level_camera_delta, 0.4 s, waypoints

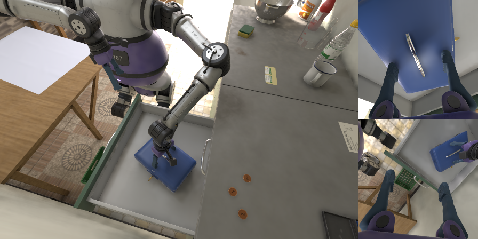R -232 451 505, 24 96 -12, 16 -16 -97, 100. L -46 695 276, 1 100 -1, -69 0 -73, 100. Camera 790, 3 82 57, 100 -3 0

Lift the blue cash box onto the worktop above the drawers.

R528554503502534491500 L487512560501530500500
